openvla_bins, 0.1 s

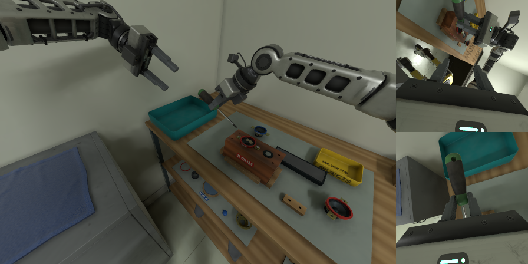R 64 -97 483, -50 38 78, 73 -29 62, 26. L -84 -153 371, 76 63 15, 54 -50 -68, 58. Base. Head 0 40. Camera 1294, 0 -76 -64

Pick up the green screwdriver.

124 131 119 134 120 125 38 128 128 128 128 128 128 136 128 128 128 128 128
